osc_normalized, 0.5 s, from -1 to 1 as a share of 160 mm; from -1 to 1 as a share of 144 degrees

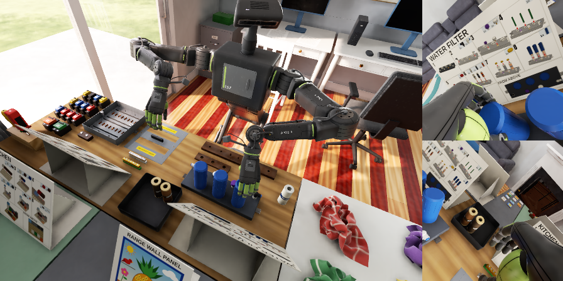R 430 -210 268, 0 -1 -100, 97 26 0, 52, tips 15 13 124, 21 80 126, 4 81 125, -12 81 122, -28 83 109. L 489 206 162, 0 -1 -100, -94 -34 0, 51, tips 17 -15 124, 21 -80 126, 4 -82 125, -13 -73 121, -28 -77 109. Base. Camera 964 272 891, -63 -29 -72, -46 89 5

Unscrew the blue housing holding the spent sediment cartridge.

[0.001, -0.005, -0.002, 0.000, 0.000, 0.000, -0.08, 0.000, 0.000, 0.000, 0.000, 0.000, 0.000, 0.000, 0.000, 0.000, 0.000, 0.000, 0.000, 0.000, 0.000, 0.000, 0.010, 0.009, 0.002, -0.001, 0.003, 0.444, 0.25, -0.006, 0.000, 0.006, 0.000, 0.000, 0.000, 0.000, 0.000, 0.000, 0.000, 0.000, 0.000, 0.000, 0.000, 0.000, 0.000, 0.000, 0.000]
